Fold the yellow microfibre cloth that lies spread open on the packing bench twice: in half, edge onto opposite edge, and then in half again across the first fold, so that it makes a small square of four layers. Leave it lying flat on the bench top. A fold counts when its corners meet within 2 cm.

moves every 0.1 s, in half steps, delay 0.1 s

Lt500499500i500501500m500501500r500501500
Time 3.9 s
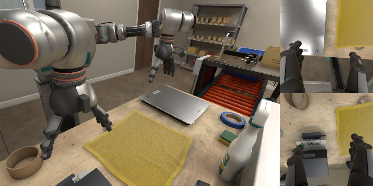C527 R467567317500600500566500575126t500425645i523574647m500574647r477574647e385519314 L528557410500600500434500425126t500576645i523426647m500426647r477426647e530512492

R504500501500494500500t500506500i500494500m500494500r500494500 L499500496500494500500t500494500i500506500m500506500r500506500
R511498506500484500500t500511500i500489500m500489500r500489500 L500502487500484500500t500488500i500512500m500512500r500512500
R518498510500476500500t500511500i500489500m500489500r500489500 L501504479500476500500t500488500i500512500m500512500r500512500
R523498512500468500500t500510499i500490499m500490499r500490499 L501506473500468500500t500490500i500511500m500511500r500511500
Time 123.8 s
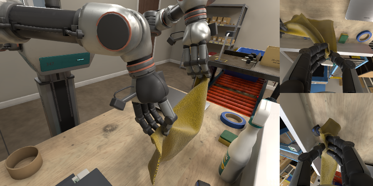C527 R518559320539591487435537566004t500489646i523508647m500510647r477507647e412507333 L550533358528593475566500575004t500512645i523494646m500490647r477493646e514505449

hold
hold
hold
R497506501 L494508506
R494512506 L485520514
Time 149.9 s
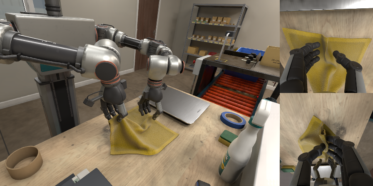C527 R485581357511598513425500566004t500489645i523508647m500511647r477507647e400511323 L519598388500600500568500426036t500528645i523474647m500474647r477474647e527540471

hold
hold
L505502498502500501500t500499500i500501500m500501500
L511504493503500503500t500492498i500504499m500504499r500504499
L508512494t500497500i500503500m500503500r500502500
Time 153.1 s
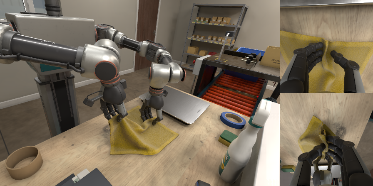C527 R485581357512598513425500566004t500489645i523508647m500511647r477507647e400511323 L521605387499600501568502426019t500520645i523483647m500483647r477482647e526544469

Lt500494500i500506500m500506500r500505500
Li500506500m500506500r500505500
Lt500494500r500505500
Lt500493498i500504499m500505499r500504499
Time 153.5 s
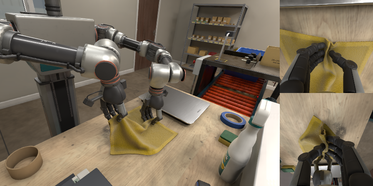C527 R485581357512598513425500566004t500489645i523508647m500511647r477507647e400511323 L521605387499600501568502426010t500516645i523489647m500488647r477487647e526544469

L503506499t500482492i500510496m500511496r500509497
Lt500475487i500514494m500516493r500513494
Lt500481491i500510496m500513495r500509496
Lt500486493i500504498m500511496r500505498
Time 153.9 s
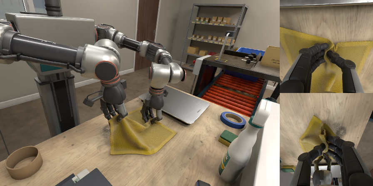C527 R485581357511598513425500566004t500489645i523508647m500511647r477507647e400511323 L521605387499600501568502426004t500510644i523498644m500488647r477495644e526544469

Lt500490495i500500501m500510497r500501500
Lt500492496i500498501m500509497r500500501
Lt500494497i500498501m500508497r500499500
Lt500495498i500498501m500507498r500499500
Lt500496498i500498501r500499500
Li500498501
hold
Lt500495498
Lt500494498
hold
R501500498 L500502500m500507498
R505496493 L500492500
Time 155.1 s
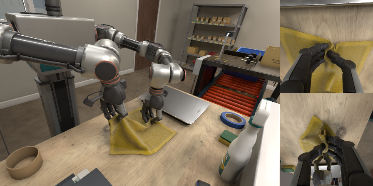C527 R485581357511598513425500566004t500489645i523508647m500511647r477507647e400511323 L521605387499600501567502426005t500511644i523496645m500489647r477494645e526544469

R512488485 L502478501
R517482476497500501500 L504460499t500495498
R519478470497500503500 L506448496t500496498m500506498
R523474465495498502500e516484514 L510438491500498500500i500499500r500499500
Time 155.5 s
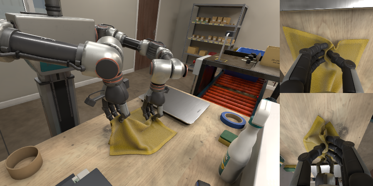C527 R487578353511599512425500566004t500489645i523508647m500511647r477507647e401511324 L522599387499600501568502426005t500511644i523495645m500488647r477493645e526541469

R524472460494498504500 L515434488500496500500
R526474456494498506500 L519434483500494500500
R526474456494498504500 L524438481501492498500
R525476453492498504500 L529440478499490497500t500495498i500501500m500507498r500501500
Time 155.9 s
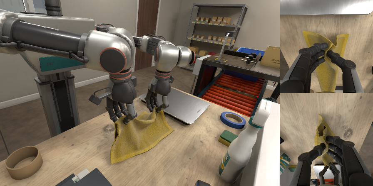C527 R493572344507599509424500565004t500489645i523508647m500511647r477507647e406508327 L525585383499600501570502429005t500511644i523494645m500489647r477492645e526534466

R523476453492498504500 L530440474498490499500t500494498r500502500
R522476455492498506500 L533444473500492500500
R522480455492498506500 L535448472499492497500
R521484458494498504500 L533456473499492497500t500495498r500501500
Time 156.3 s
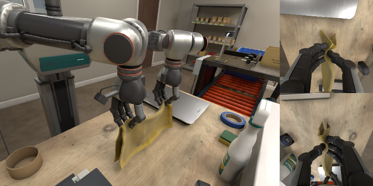C527 R498567334503600504422500563004t500489645i523508647m500511647r477507647e412508332 L532572378499600501575501434005t500511644i523495646m500489648r477493646e523527460

R516486465495498502500 L529466476499492497500t500497499i500499500m500506498r500500501
R512488472495498502500 L524474481t500498499m500505498
R510490478 L518480485500496500500r500499500
R506496489497500501500 L511488493t500499500i500499501
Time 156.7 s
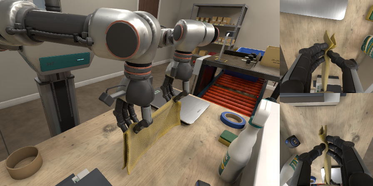C527 R501564326500600501422500562004t500489646i523508647m500511647r477507647e418509338 L538565373500600500578500437005t500511645i523494646m500489648r477492647e520521453

R501500496 Lm500504499
hold
hold
hold
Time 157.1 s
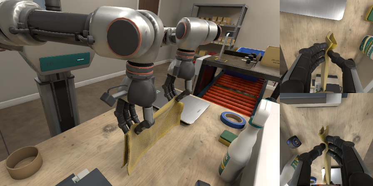C527 R501564325500600500422500562004t500489646i523508647m500511647r477507647e419509339 L539564372500600500578500438005t500512645i523493646m500489648r477491646e519520451

hold
hold
Lt500499499
L500500500
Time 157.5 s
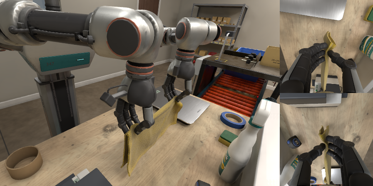C527 R501564325500600500422500562004t500489646i523508647m500511647r477507647e419509339 L539564372500600500578500438005t500512645i523493647m500489648r477491646e519520451

Li500499500
hold
hold
Lt500497499i500501500m500504499r500501500
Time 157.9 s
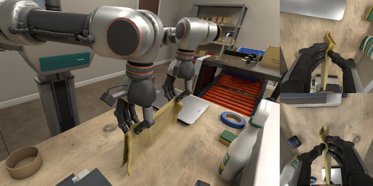C527 R501564325500600500422500562004t500489646i523508647m500511647r477507647e419509339 L539564372500600500578500438005t500513645i523493647m500490648r477491646e519520451

Lt500496499
hold
hold
hold
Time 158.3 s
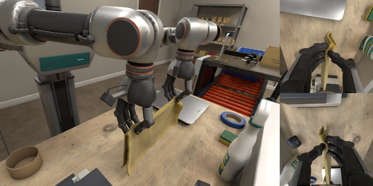C527 R501564325500600500422500562004t500489646i523508647m500511647r477507647e419509339 L539564372500600500578500438005t500512645i523494647m500490648r477491646e519520451

Lt500497499
hold
Lt500498500
Li500499500
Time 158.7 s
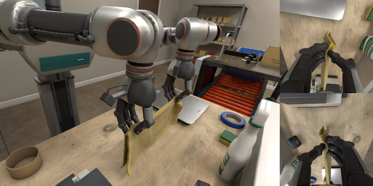C527 R501564325500600500422500562004t500489646i523508647m500511647r477507647e419509339 L539564372500600500578500438005t500512645i523494646m500490648r477491646e519520451

hold
hold
hold
R489506509 L488508511
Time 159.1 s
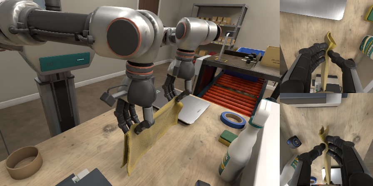C527 R501564325500600500422500562004t500489646i523508647m500511647r477507647e419509339 L539564372500600500578500438005t500513646i523493647m500490648r477491646e519520451

R474516521 L474516521i500501500
R460524531 L462524531
R451528538499500497500 L453528539499500497500
R446534541494500494500 L447534543494500492500
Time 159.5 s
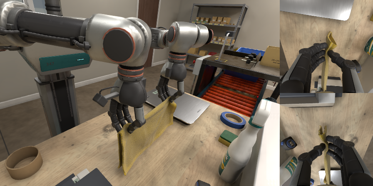C527 R495568330500600499422501562004t500489646i523508647m500511647r477507647e413508333 L532568377501600500578499438005t500513646i523493647m500490648r477491646e522523457

R441538543489500488500 L443538544489500488500
R440540545487500483500e435478463 L442542546486500485500
R442542546488500481500e444478472 L441544547487500483500
R443546544488500481500 L444546546487500483500
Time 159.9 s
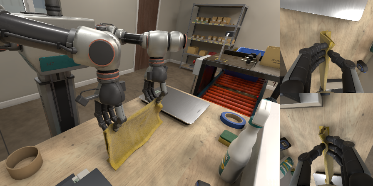C527 R483577340511599490423515561004t500489646i523508647m500511647r477507647e399504324 L520577387512599491578485439005t500513646i523494647m500490648r477491646e528528471

R443550542487500483500 L447548543485500482500
R448552541485500482500 L450552540485500482500e508514539
R450556540485500482500 L451556538485500482500
R451556538487500483500 L451556538487500483500
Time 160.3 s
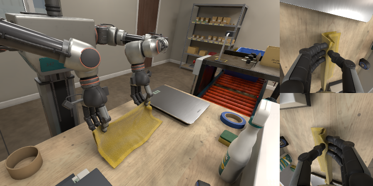C527 R472588349526594479426533559004t500489646i523508647m500510647r477507646e392501321 L509588396526594480574467441005t500513646i523494647m500490648r477491646e530533482

R451552538487500483500 L451554538487500483500
R454544535488500485500e517500506 L454544535488500485500
R459534532490500486500e521506507 L461534533490500486500
R468526525491500489500e521510507 L469528527491500489500
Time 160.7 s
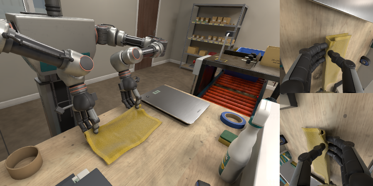C527 R462598357537588471431548555004t500489646i523508647m500510647r477507646e393501322 L499598404537588470569452446005t500513646i523494646m500491648r477492646e530538485

R476518519494500494500 L477520517494500494500
R488510511 L486510510499500497500
hold
hold
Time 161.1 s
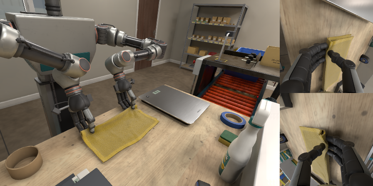C527 R457601360541585467433553553004t500489646i523508647m500510647r477507646e396503323 L495602407541585467567447447005t500513646i523494646m500491648r477492646e530541484

hold
R501488498503500503500 L503488499501500503500
R501474496506500508500 L503474497503500503500
R501460496510500514500 L501460498506500506500
R501450498514500520500e471466498 L500450500509500511500
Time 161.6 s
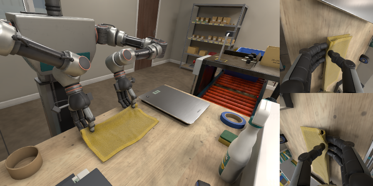C527 R458599360539587469432550554004t500489646i523508647m500510647r477507646e395501322 L495599407540586468567449447005t500513646i523494646m500491648r477492646e530539484

R497440501517500523500e467466497 L497440503511500512500
R494434506519500524500e466474495 L491436507511500512500
R485434512519500524500 L485436512510500514500
R480438516519500524500 L479438518512500515500
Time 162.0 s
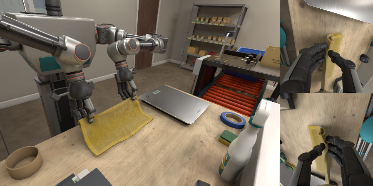C527 R457586361524595480425531559004t500489646i523508647m500511647r477507646e388494322 L494586408532591474571459443005t500513646i523494646m500491648r477492646e531532484

R474442521519500524500 L473442522512500515500
R469448523519500526500 L471448524511500512500
R468456525516500520500 L468456525509500510500
R468462525512500515500 L468462525506500508500
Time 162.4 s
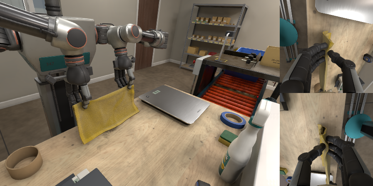C527 R451573365507600494422509562004t500489646i523508647m500511647r477507647e383492321 L488573412523596482575471440004t500513646i523494646m500490648r477492646e531527484

R471470522 L471470522
R474478519 L474478519
R480484514 L480484516502500501500e498478495
R486488510 L485488512e499472502
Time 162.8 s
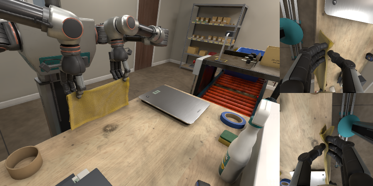C527 R444566371500600500421501562004t500489646i523508647m500511647r477507646e380490321 L482566417519597484576475440004t500513646i523494646m500490648r477492646e530523483

R494494506 L494494506
hold
R500500500
hold
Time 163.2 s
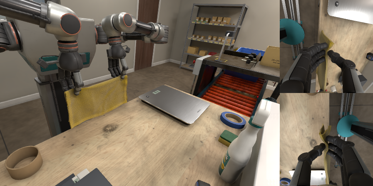C527 R442565372500600500421501562004t500489646i523508647m500511647r477507646e379489321 L480565419519597485576476440004t500513646i523494646m500490648r477492646e530520483

hold
hold
hold
hold
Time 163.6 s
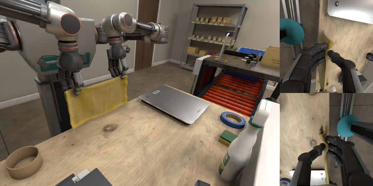C527 R442565372500600500421500562004t500489646i523508647m500511647r477507646e379489321 L480565419519597485576476440004t500513646i523494646m500490648r477492646e530520483

hold
hold
hold
hold
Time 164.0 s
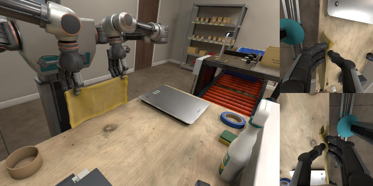C527 R442565372500600500421500562004t500489646i523508647m500511647r477507646e379489321 L480565419519597485576476440004t500513646i523494646m500490648r477492646e530520483

hold
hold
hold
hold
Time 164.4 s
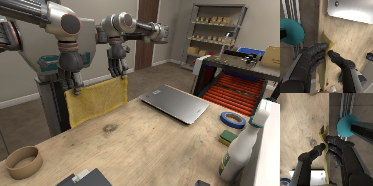C527 R442565372500600500421500562004t500489646i523508647m500511647r477507646e379489321 L480565419519597485576476440004t500513646i523494646m500490648r477492646e530520483

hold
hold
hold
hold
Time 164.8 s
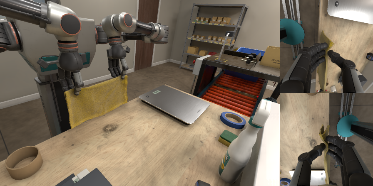C527 R442565372500600500421500562004t500489646i523508647m500511647r477507646e379489321 L480565419519597485576476440004t500513646i523494646m500490648r477492646e530520483

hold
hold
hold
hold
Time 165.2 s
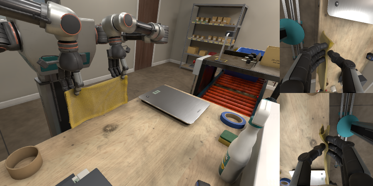C527 R442565372500600500421500562004t500489646i523508647m500511647r477507646e379489321 L480565419519597485576476440004t500513646i523494646m500490648r477492646e530520483

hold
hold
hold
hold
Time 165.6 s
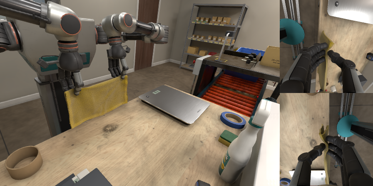C527 R442565372500600500421500562004t500489646i523508647m500511647r477507646e379489321 L480565419519597485576476440004t500513646i523494646m500490648r477492646e530520483

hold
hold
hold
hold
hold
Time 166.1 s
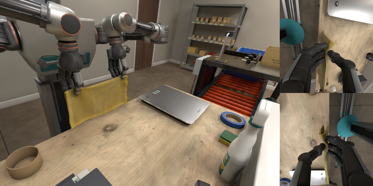C527 R442565372500600500421500562004t500489646i523508647m500511647r477507646e379489321 L480565419519597485576476440004t500513646i523494646m500490648r477492646e530520483

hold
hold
R511508491 L511508491
R526518479 L526518479
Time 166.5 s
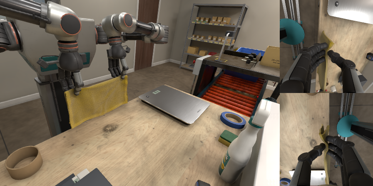C527 R443565372500600500421500562004t500489646i523508647m500511647r477507646e379489321 L480565419519597485576476439004t500513646i523494646m500490648r477492646e530520483

R538528469e519516500 L540528469
R547536463501500503500e525520500 L547536463
R552540461507500509500 L549540462506500508500
R552542461512500515500 L552540461513500517500
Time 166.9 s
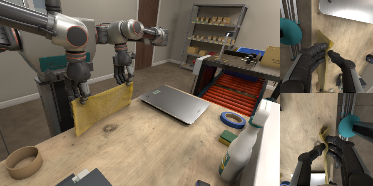C527 R451572365498600501422498562004t500489646i523508647m500511647r477507646e384492321 L489572412518597486576477439004t500513646i523494646m500490648r477492646e531524484

R549544462515500518500 L552542461517500523500
R547544461515500518500 L549544462521500526500
R545546463513500517500 L547546463522500529500
R543548466513500517500 L544548464520500528500
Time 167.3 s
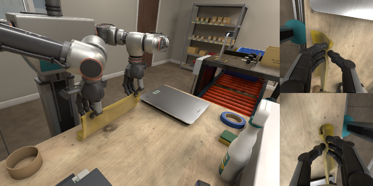C527 R462581357484598513423480561004t500489646i523508647m500511647r477507647e394504321 L499581404499600501578501438004t500512646i523494646m500490648r477492646e530531481

R541550468513500517500 L543550466521500526500
R541550468513500517500 L543550468521500526500
R543550466513500517500 L543550466521500526500
R544546464511500517500 L546548465521500526500
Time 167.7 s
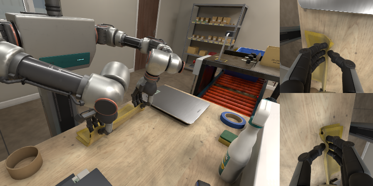C527 R471592349470593523427462557004t500489645i523508647m500511647r477507647e406517325 L508592396478596517575528440004t500512646i523494646m500490648r477492646e527538471

R541540468510502514500 L541540468519500524500
R535532472509502511500 L535532472517500519500
R527522478507500511500 L527522478513500513500
R520516484504500508500 L520514484507500509500
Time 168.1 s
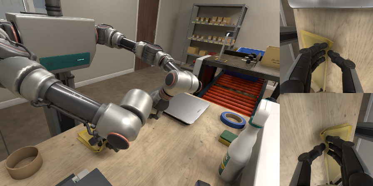C527 R479600343461586532433449554004t500489645i523508647m500511647r477507647e420531337 L517600390461587531568549446004t500512646i523494647m500490648r477492646e519543454

R511508493501500503500 L511508491504500506500
hold
R501500498 L500500500499500497500
L500498500
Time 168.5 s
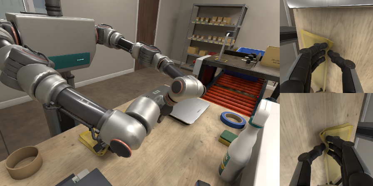C527 R481601342459585533434447553004t500489645i523508647m500511647r477507647e426538345 L518602388458584533566554447004t500512646i523494647m500490648r477492646e514544446

hold
hold
R500498500t500501499m500497499 L500498500
R500496500t500494500i500507501m500504500r500508501 L500496500t500505500i500492501m500495500r500493501
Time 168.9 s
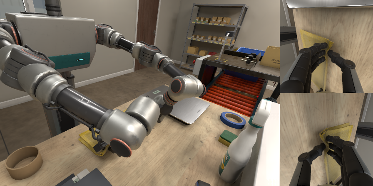C527 R481601342459585533434447553004t500489645i523508647m500511647r477507647e426538345 L519601388459585533567553447004t500512646i523494647m500490648r477492646e515544447

Rt500480500i500520501m500518500r500520501 Lt500518500i500480501m500481500r500480501
Rt500472500i500522501m500522500r500524501 Lt500527499i500475500m500475499r500474500
R500500500t500475499i500524499m500520499r500525499 Lt500524499i500474499m500480499r500480500
Rt500483499i500517499m500516499r500518499 Li500482499m500484499r500484499
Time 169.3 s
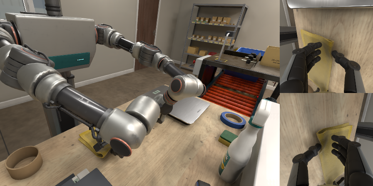C527 R481601342459585533434447553038t500472646i523526648m500527648r477525648e426537345 L519601388459585533567553447038t500529646i523475647m500473648r477473647e515544447

Lm500491499
R500496500 L501496498t500504500
R506478496 L506484494t500503500
R511460493 L510470489500502500500
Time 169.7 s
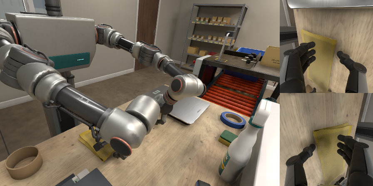C527 R481600341459585533434447553061t500460645i523539647m500538647r477539647e426537345 L519600388459585533567553447060t500540645i523462646m500462647r477461647e515543447

R506454500496510499500 L510464489496510501500t500501500
R495456507490522499500 L506466487491520501500
R487462514488530498500 L505468487489528501500
R483470519489534496500 L500470487487534500500
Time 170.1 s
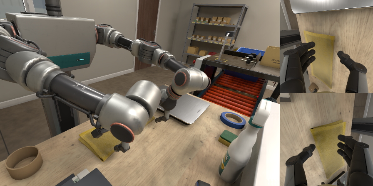C527 R482591342463587533439451562062t500459645i523539647m500539647r477539647e424530341 L521593385461586533560550438062t500541645i523461646m500461647r477461647e513539444

R480478523489536496500 L498472489487534500500
R476482526487536495500e444452453 L496474488485534499500
R476484528487534495500 L491476489485534501500
R476486528489534496500 L485476488487534502500
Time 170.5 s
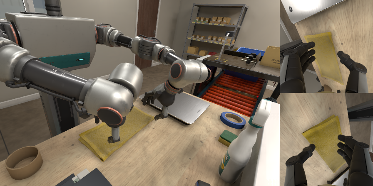C527 R477586347474591532457460581062t500459645i523539647m500539647r477539647e411519329 L521587383470590533541543420062t500541645i523461646m500461647r477461647e513534443

R476490528489536496500 L480484485487534502500
R476492528488536498500 L479490482485532501500
R479494529488536498500 L476494483485532501500
R483494532487534495500 L478498484485534501500
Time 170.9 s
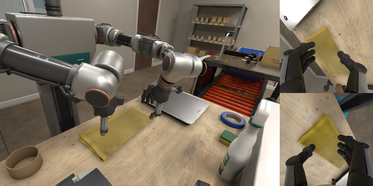C527 R472584353485595528480470593062t500459645i523539647m500539647r477539647e402512324 L516584379477593529519534408062t500541645i523461646m500461647r477461647e514531444

R486496535487534495500 L478500484487534502500
R488498536488534498500 L477502481487532500500
R492502535488536498500 L477504481485532499500
R496504537486536497500 L479506482485534501500
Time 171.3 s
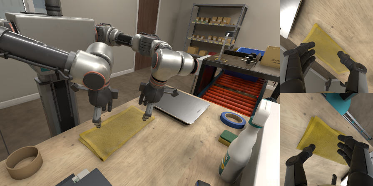C527 R469583361494598520505480598062t500459645i523539647m500539647r477539647e397505323 L511584375484596525494524403062t500541645i523461646m500461647r477461647e514531444

R501504539487534495500 L479508482487534502500
R504506537487534495500 L479508482487534502500
R505508535486534497500 L479508482485534501500
R507510534488534498500 L479508482485532501500
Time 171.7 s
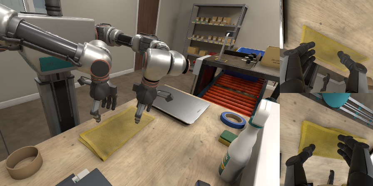C527 R470585369501599510530490595062t500459645i523539647m500539647r477539647e399498326 L506586371489598518468513406062t500541645i523461646m500461647r477461647e514531444

R510510533489534496500e532466541 L480510485485532501500
R512510532487534495500e535466546 L480510485487532502500
R511510529489530496500e532474541 L484508486489526501500
R511508523492524497500 L486508487491522501500
